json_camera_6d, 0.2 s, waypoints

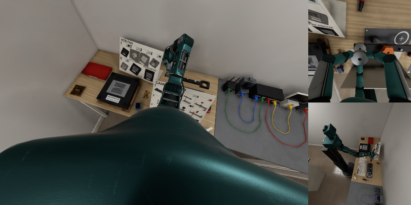R 111 -256 755, 0 41 91, 68 67 -30, 37, tips 0 -27 152, 24 14 152, -23 14 153. Base. Camera 1691, 0 -41 -91
{"arm": {"position": [0.111, -0.256, 0.755], "rotation": [0.732, -0.621, 0.280, 0.681, 0.668, -0.301], "gripper": 0.037, "thumb": [0.000, -0.027, 0.152], "index": [0.024, 0.014, 0.152], "middle": [-0.023, 0.014, 0.153]}, "base": [0.000, 0.000, 0.000]}

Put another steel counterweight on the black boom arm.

{"arm": {"position": [0.111, -0.256, 0.754], "rotation": [0.732, -0.624, 0.275, 0.682, 0.669, -0.296], "gripper": 0.022, "thumb": [0.000, -0.016, 0.148], "index": [0.010, 0.006, 0.146], "middle": [-0.009, 0.005, 0.147]}, "base": [0.000, 0.000, 0.000]}
